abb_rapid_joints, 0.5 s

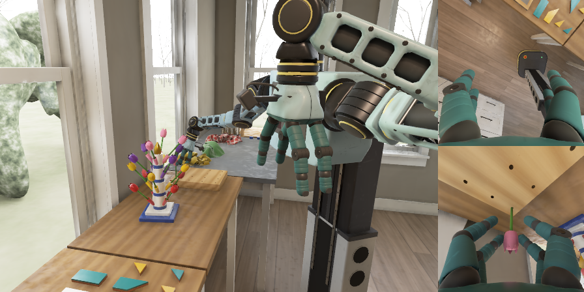R joints 161 121 -145 46 -95 68 20, 294 -723 119, 44 5 -90, -13 99 0, 40, tips 19 -28 131, 19 28 131, -19 19 132, -19 -19 132. L joints 127 91 -93 133 -67 114 -44, 297 331 447, 0 0 -100, 0 -100 0, 112, tips 19 66 131, 19 -66 131, -19 -66 131, -19 66 131. Torso joints 812. Base. Camera 537 721 604, -29 -92 -26, -96 30 1
T_ROB_R: MoveAbsJ [160.6,121.3,-145.1,46.2,-94.5,67.5,19.7], vmax, fine, tool0;
T_ROB_R: g_MoveTo 40.3;
T_ROB_R: Set_thumb [18.6,-28.3,131.2];
T_ROB_R: Set_index [18.6,28.2,130.8];
T_ROB_R: Set_middle [-18.6,18.9,131.9];
T_ROB_R: Set_ring [-18.6,-18.9,131.7];
T_ROB_L: MoveAbsJ [126.6,91.3,-93.5,132.6,-66.8,114.4,-43.6], vmax, fine, tool0;
T_ROB_L: g_MoveTo 111.7;
T_ROB_L: Set_thumb [18.6,66.1,131.0];
T_ROB_L: Set_index [18.6,-66.1,131.0];
T_ROB_L: Set_middle [-18.6,-66.1,131.0];
T_ROB_L: Set_ring [-18.6,66.1,131.0];
Set_torso [812.3];
Set_base [0.0,0.0,0.0];

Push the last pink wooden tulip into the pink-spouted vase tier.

T_ROB_R: MoveAbsJ [154.4,120.6,-139.7,52.2,-94.1,69.4,23.8], vmax, fine, tool0;
T_ROB_R: g_MoveTo 40.7;
T_ROB_R: Set_thumb [18.2,-28.0,130.6];
T_ROB_R: Set_index [18.6,28.5,130.9];
T_ROB_R: Set_middle [-18.6,3.9,126.9];
T_ROB_R: Set_ring [-18.6,-2.9,125.7];
Set_base [-0.1,0.0,0.0];
